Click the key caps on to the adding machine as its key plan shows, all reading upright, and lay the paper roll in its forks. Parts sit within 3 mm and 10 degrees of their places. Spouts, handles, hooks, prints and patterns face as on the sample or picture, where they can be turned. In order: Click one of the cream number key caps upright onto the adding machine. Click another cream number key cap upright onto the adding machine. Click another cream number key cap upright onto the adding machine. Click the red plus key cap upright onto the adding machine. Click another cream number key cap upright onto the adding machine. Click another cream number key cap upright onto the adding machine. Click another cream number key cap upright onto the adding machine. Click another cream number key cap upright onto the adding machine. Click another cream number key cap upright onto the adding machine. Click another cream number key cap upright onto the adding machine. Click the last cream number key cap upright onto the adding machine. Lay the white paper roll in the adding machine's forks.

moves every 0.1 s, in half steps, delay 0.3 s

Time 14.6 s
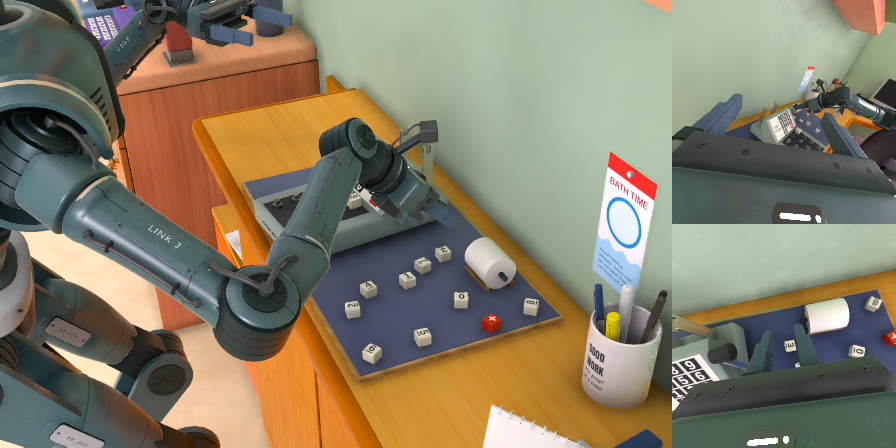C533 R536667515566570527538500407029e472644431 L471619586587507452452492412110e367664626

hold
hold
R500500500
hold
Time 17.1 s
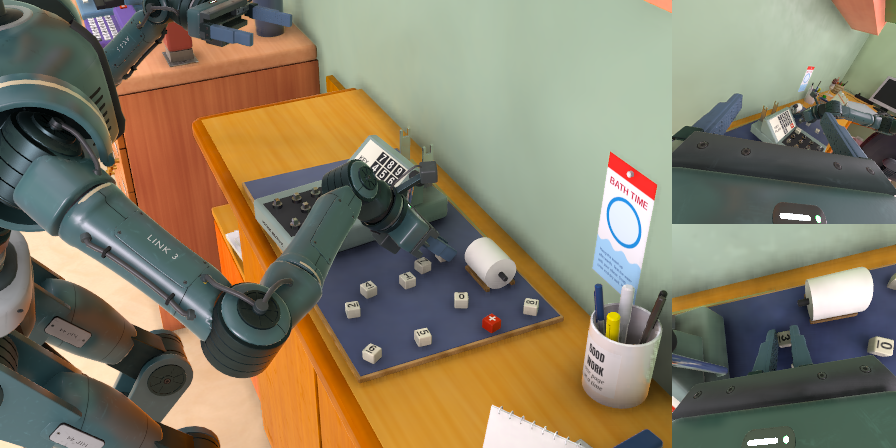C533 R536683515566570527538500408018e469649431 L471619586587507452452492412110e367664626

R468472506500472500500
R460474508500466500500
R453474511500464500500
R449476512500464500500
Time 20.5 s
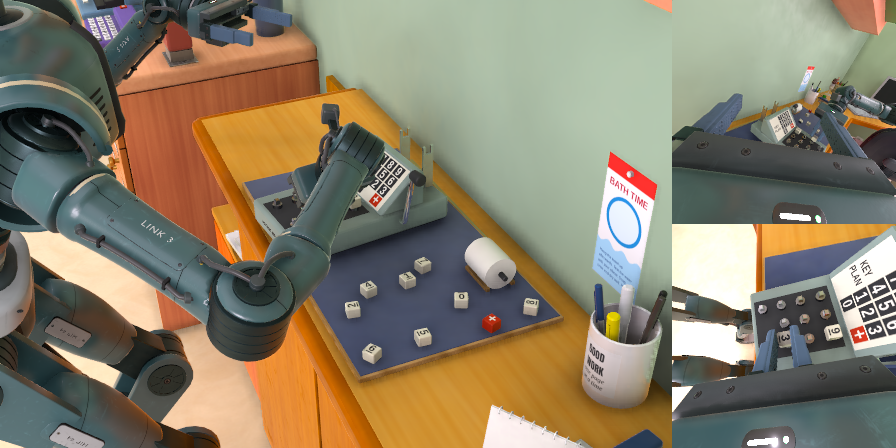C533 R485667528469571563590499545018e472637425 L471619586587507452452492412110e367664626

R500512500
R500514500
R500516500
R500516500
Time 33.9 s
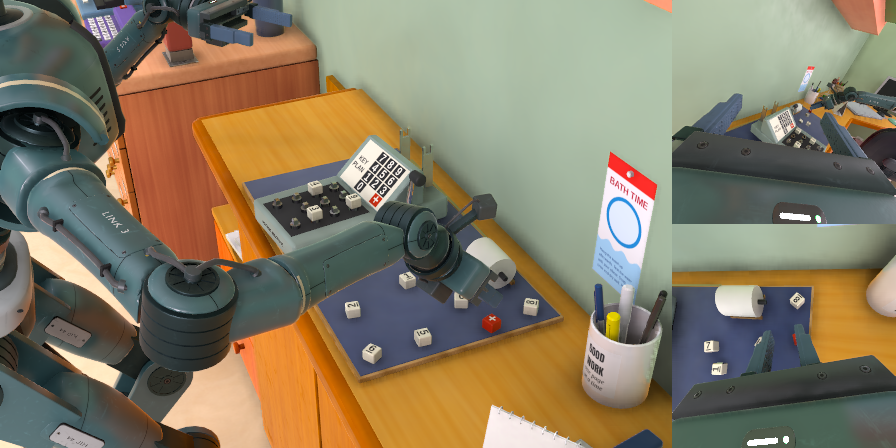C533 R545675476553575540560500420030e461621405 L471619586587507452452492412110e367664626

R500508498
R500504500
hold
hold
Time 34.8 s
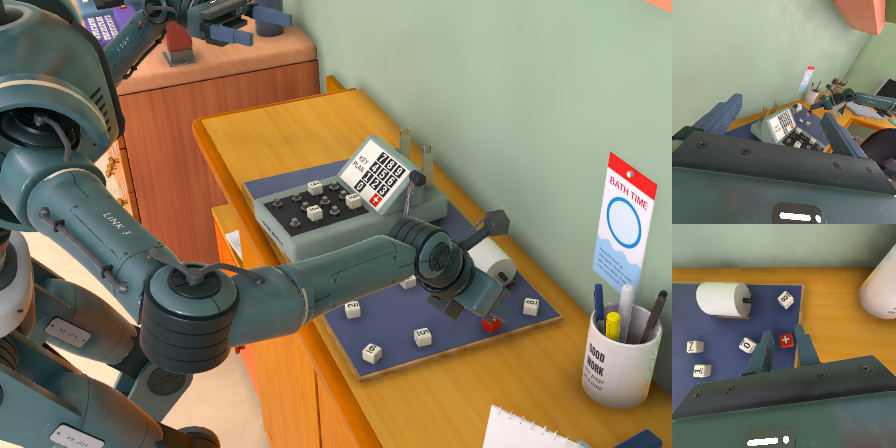C533 R547678473553575540561500421030e461622405 L471619586587507452452492412110e367664626

R500510500
hold
hold
R500500500498500500491
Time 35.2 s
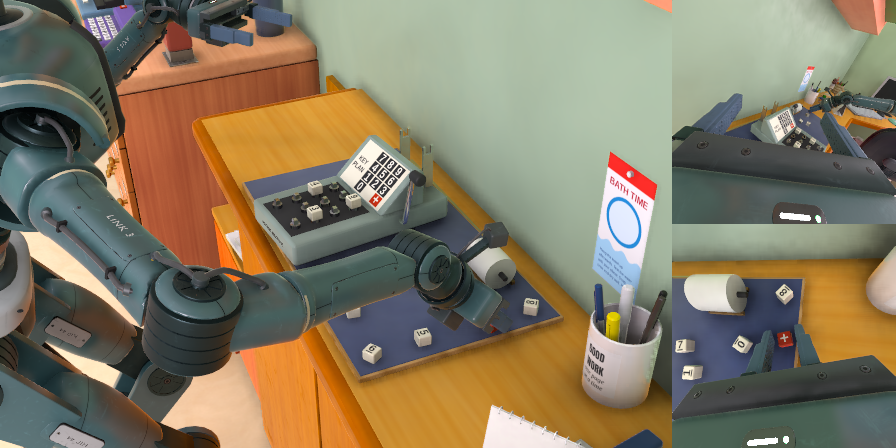C533 R547683473553575540561500421030e461624406 L471619586587507452452492412110e367664626

hold
hold
R500500500502500500491
hold
hold
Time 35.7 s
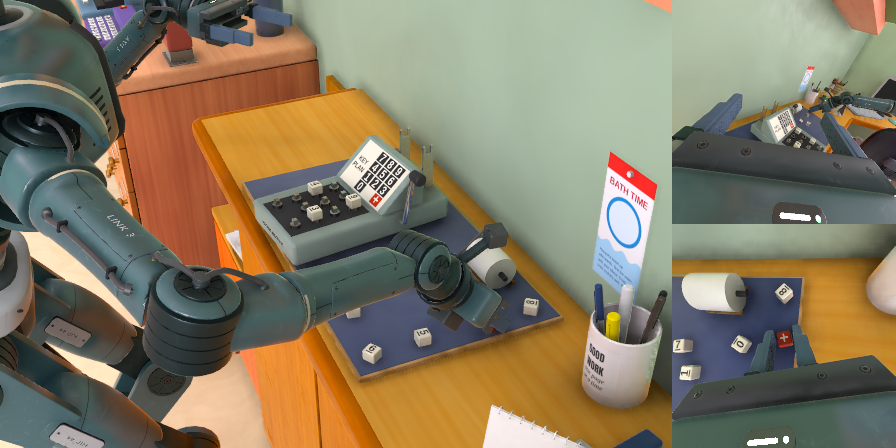C533 R547683473553575540561499421021e462624406 L471619586587507452452492412110e367664626

hold
R498500500498500500492
hold
R500500500
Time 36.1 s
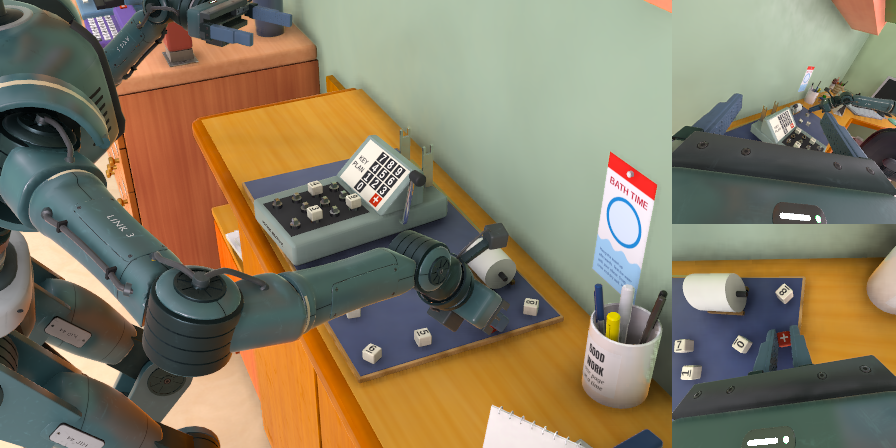C533 R547683473553575540561500421018e461624406 L471619586587507452452492412110e367664626

hold
R500496500
R500482500
R498466502
R486460509
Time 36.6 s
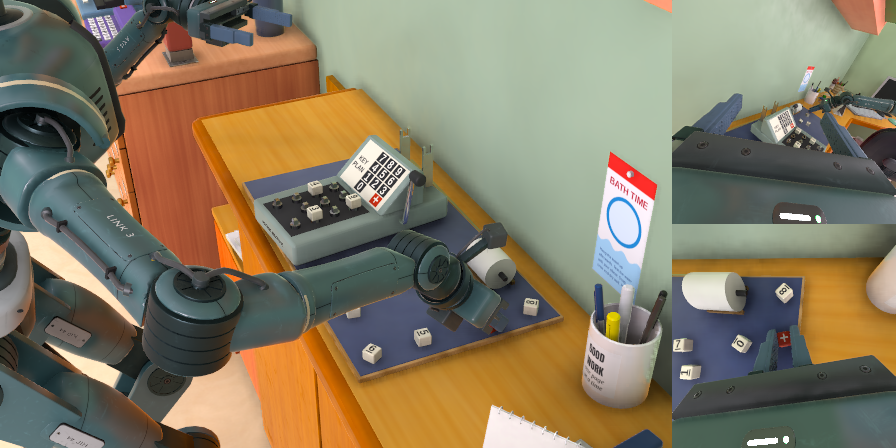C533 R547683473553575540561499421018e461624406 L471619586587507452452492412110e367664626

R473462521500502500500
R456464536500504500500
R440466545500506500500
R430470553500506500500e495486493
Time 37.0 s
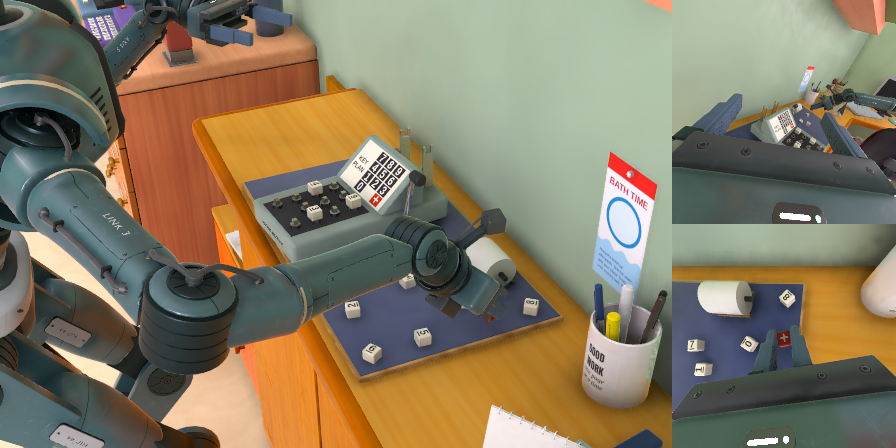C533 R546677474553575540561499421018e461622405 L471619586587507452452492412110e367664626

R425474558502504500500
R422476559502504500500
R420480559500506502500
R420484559500506502500
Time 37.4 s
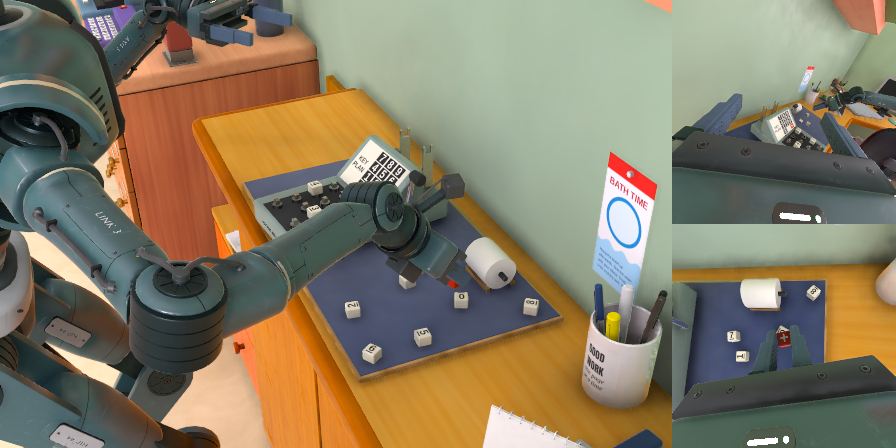C533 R535670482554575538558499419018e459619403 L471619586587507452452492412110e367664626

R420486561500506500500
R420490561500506500500
R422494559500504500500
R422498559500504500500e545522560
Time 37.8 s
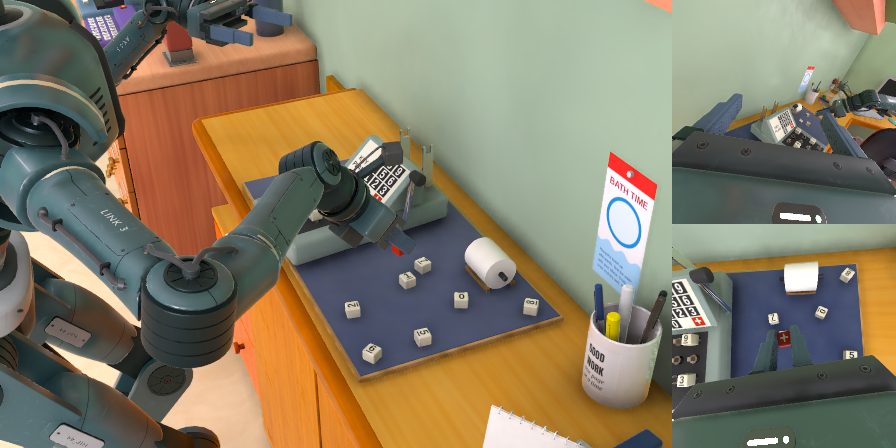C533 R518665495555575536555500416018e462621406 L471619586587507452452492412110e367664626

R423502557500506502500e548524573
R425502554500506502500e544528583
R434504550500506500500e538530583
R446506542500506500500
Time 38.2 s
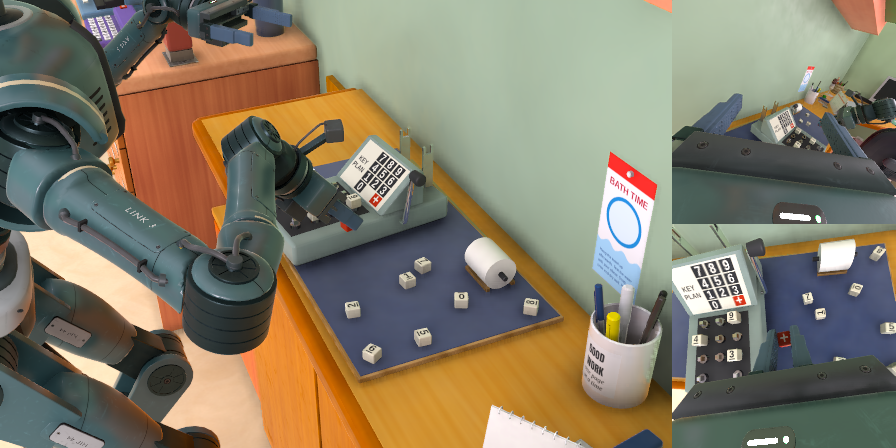C533 R500663508557575534552500414018e470625417 L471619586587507452452492412110e367664626

R457510530
R474510519500502500500
R486510509500502500500
R495508505
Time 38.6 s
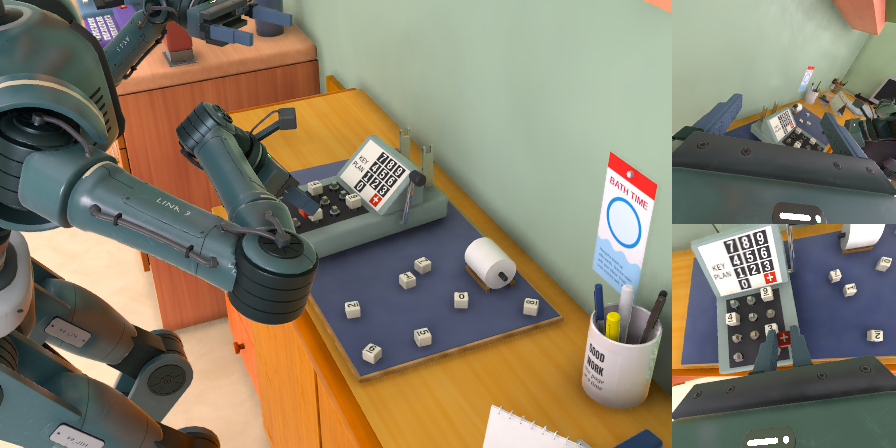C533 R484664519558575532548500412018e479632435 L471619586587507452453492412110e367664626

R500508502
hold
hold
hold
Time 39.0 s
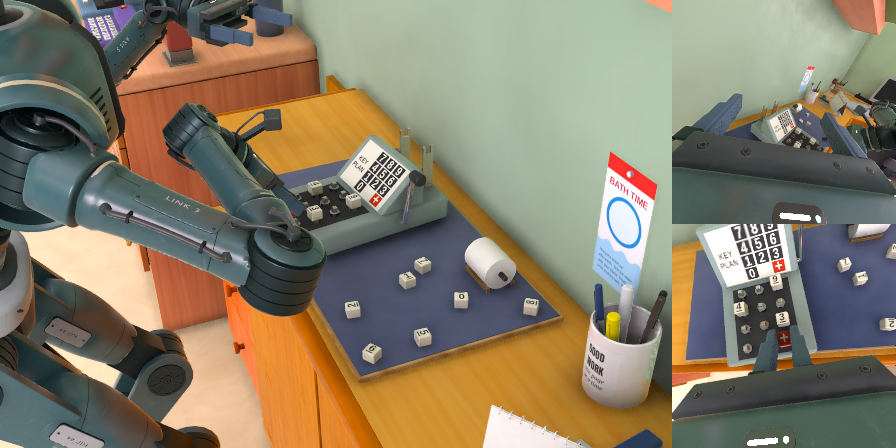C533 R479666523559575530546500411018e480635440 L471619586587507452452492412110e367664626

R500504500
R500508500
R500510500
R500510500
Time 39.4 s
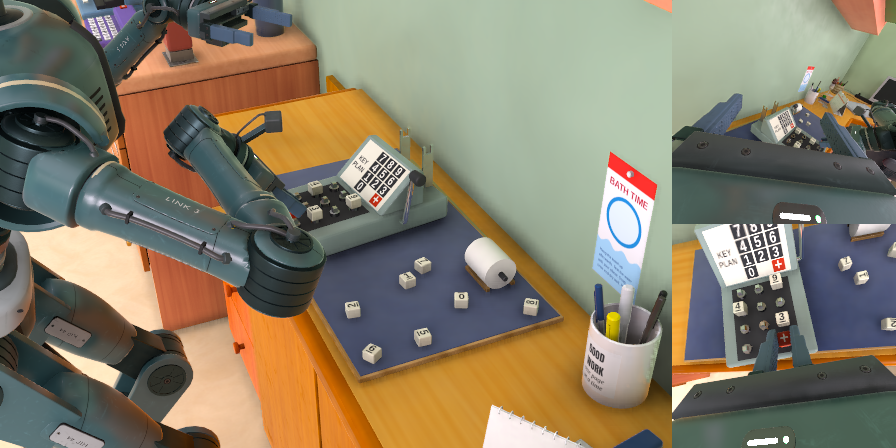C533 R479667523559575530546500411018e480635440 L471619586587507452452492412110e367664626

R500512500
R500514500
R500514500
R500514500
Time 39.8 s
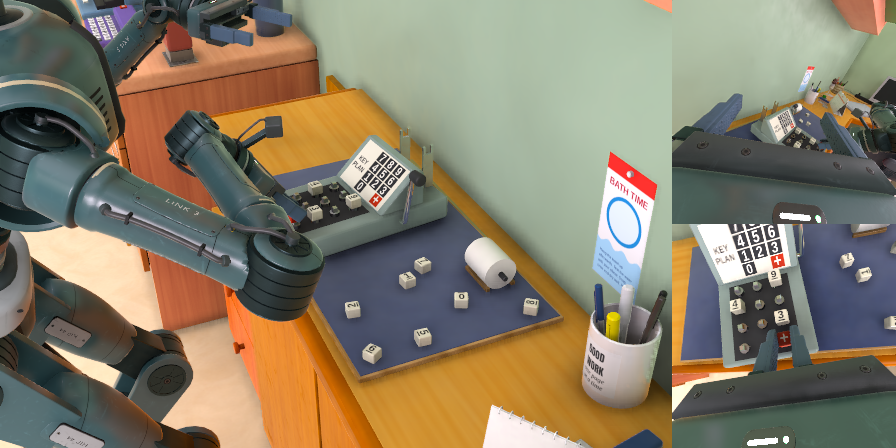C533 R479669523559575530546500411018e479636440 L471619586587507452452492412110e367664626

R498516500
R498516500
R500512500
R500508500
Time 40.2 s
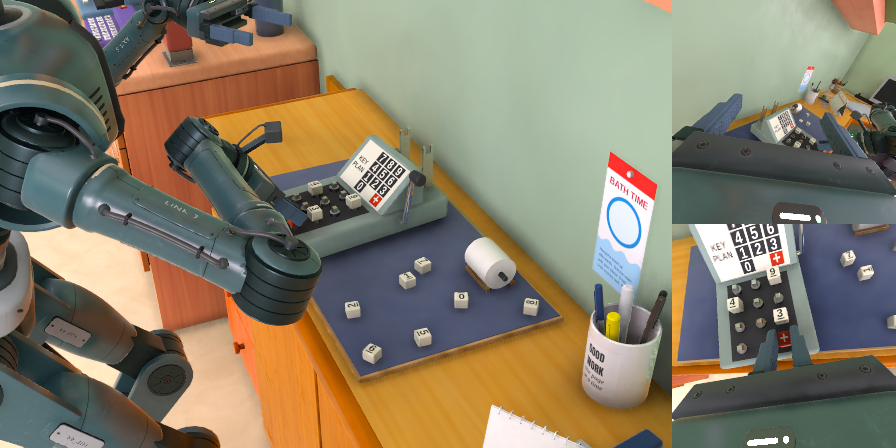C533 R479671523559574531546500411018e479637439 L471619586587507452452492412110e367664626

R500504500
R500498500
hold
hold
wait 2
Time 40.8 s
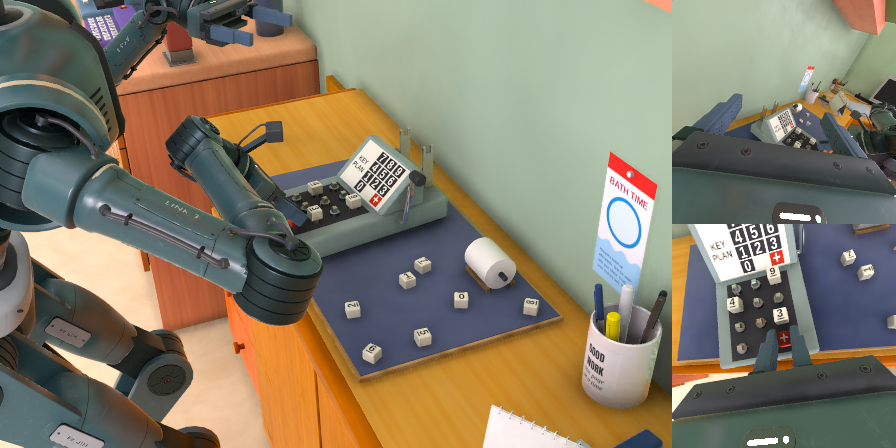C533 R479671523558575531546500411018e479637439 L471619586587507452452492412110e367664626

R500498500500500500510
R500498500500500500504
hold
hold
R500490500
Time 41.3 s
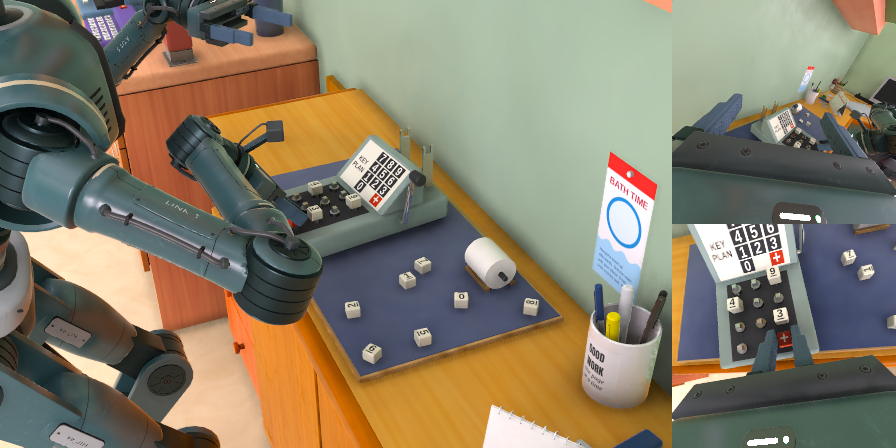C533 R479670523558575530546500411023e479637439 L471619586587507452452492412110e367664626

R500472500
R507466497
R522476492500498498500
R544488485500498498508e494474460
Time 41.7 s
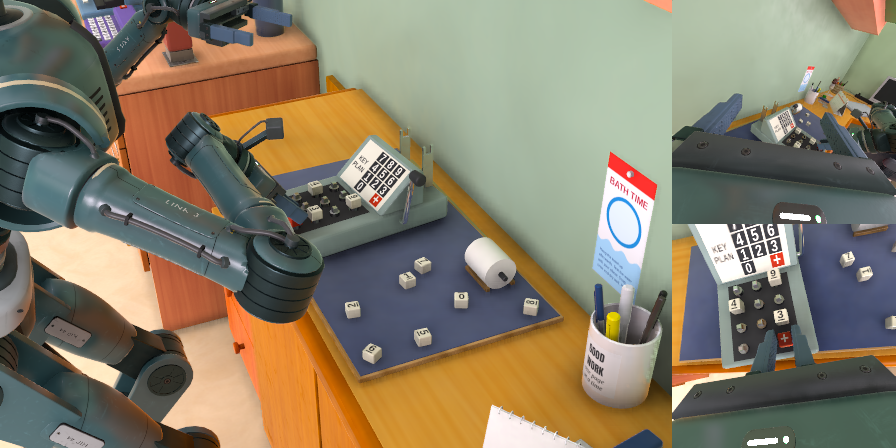C533 R479669523558575530546500411022e479636439 L471619586587507452452492412110e367664626

R561494480500496498500
R574500477500496498500
R586508471503496496500
R590516470503496496500
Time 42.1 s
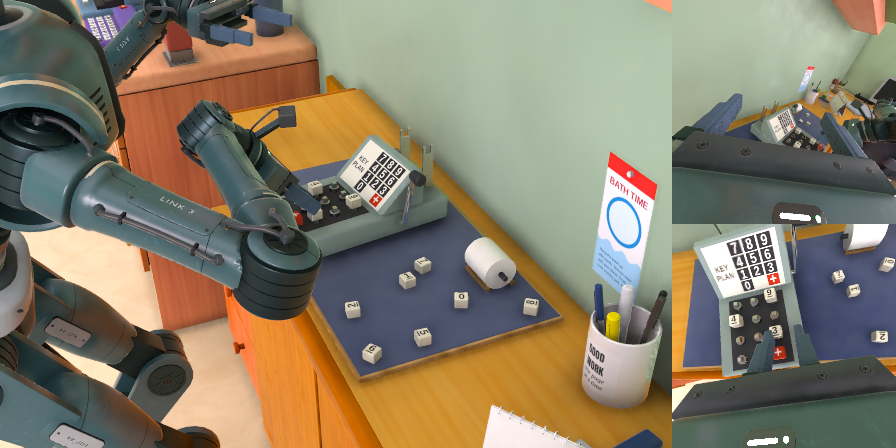C533 R486664521559575531547500412030e479632435 L471619586587507452452492412110e367664626

R592524468503494496500
R588530471
R581534472502496498500e486494479
R570534476503496496500e491494486
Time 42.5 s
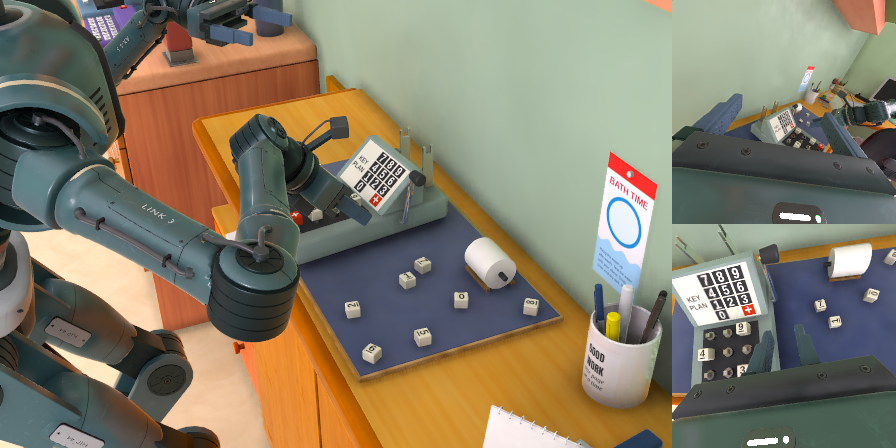C533 R505666515559573534550500413030e474628423 L471619586587507452452492412110e367664626

R555530481501496496500
R537526487500496498500
R522522492502496498500
R511516496
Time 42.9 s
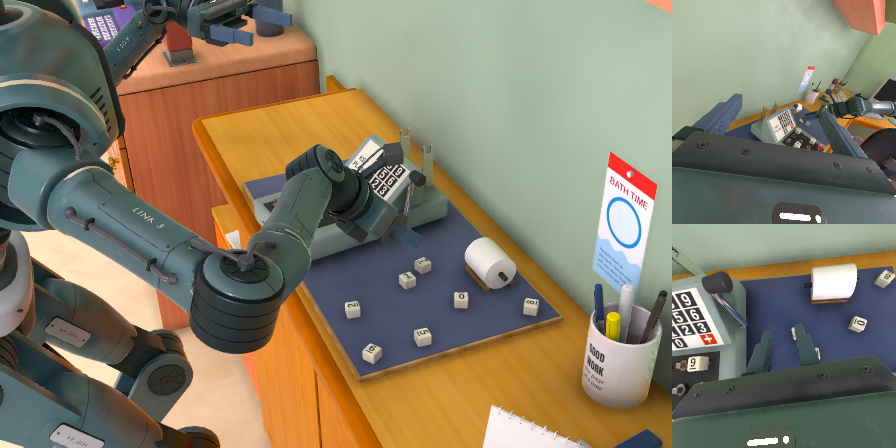C533 R522673509560571537553500415030e471627417 L471619586587507452452492412110e367664626

R504510499
R500506500
hold
hold
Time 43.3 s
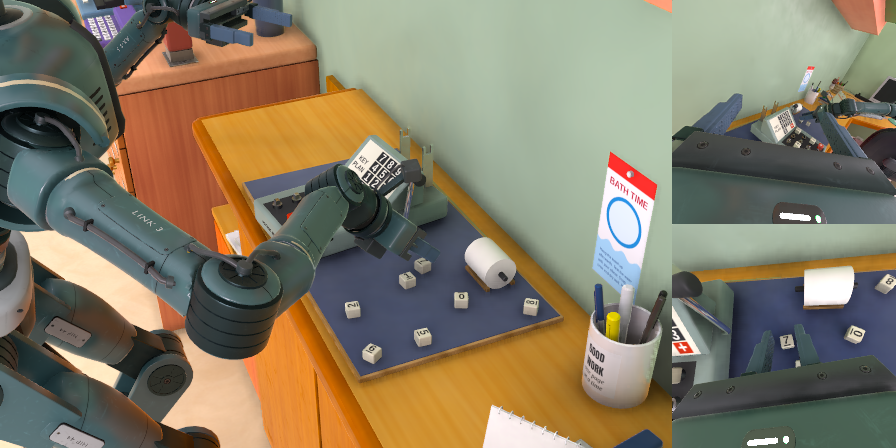C533 R527678508559570539555500416030e470628417 L471619586587507452452492412110e367664626

hold
R500512500
R500522500
R500524500
R500518500
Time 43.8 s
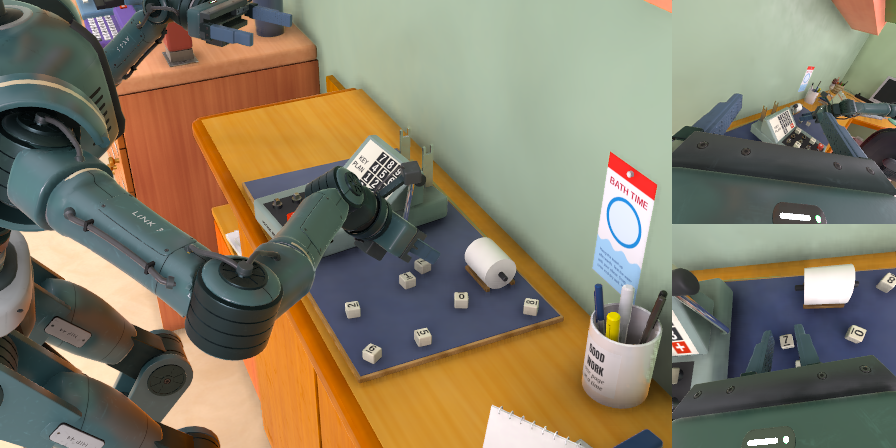C533 R527678508559570539555500416030e470629417 L471619586587507452452492412110e367664626

R500510500
hold
hold
R500500502500500500491
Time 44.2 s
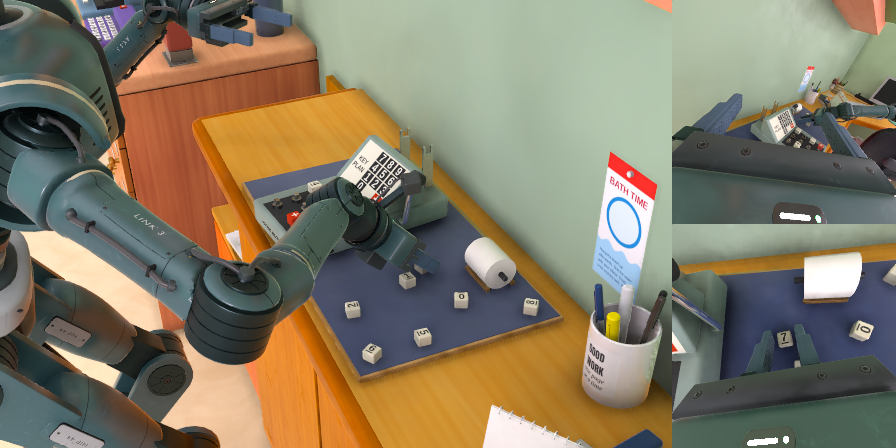C533 R527683508559570539555500416030e469631417 L471619586587507452452492412110e367664626

hold
R500500500500500500491
R500500498500500500491
hold
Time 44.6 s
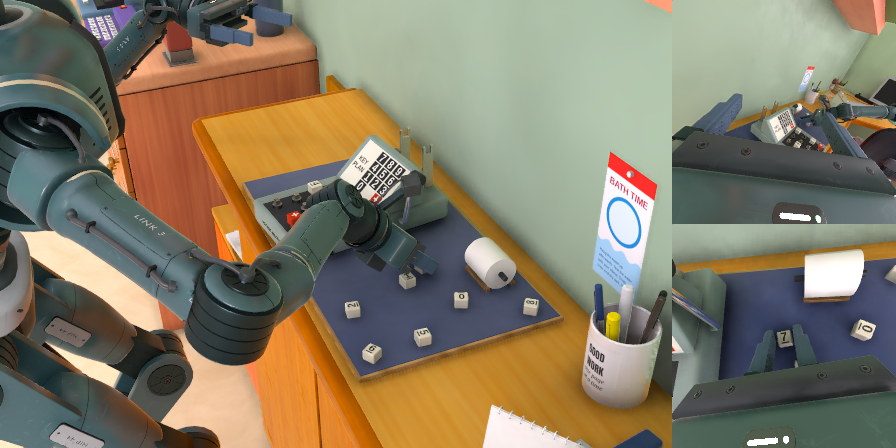C533 R527683508559570539555500416021e469631417 L471619586587507452452492412110e367664626

R500500500
R500500500500500500492
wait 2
R500482500
R498462502
R487452512500502500500
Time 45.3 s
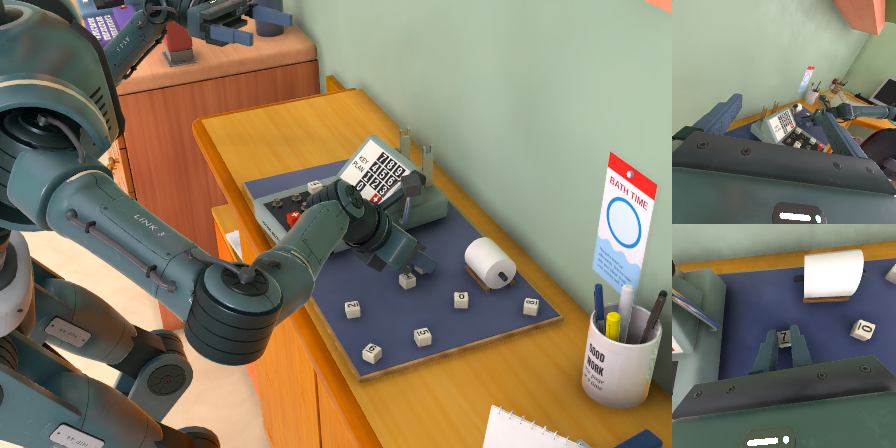C533 R527683508559570539555500416018e469631417 L471619586587507452452492412110e367664626

R473450523
R458452536500504500500
R447454548e525494536
R439460559500504500500e531496545
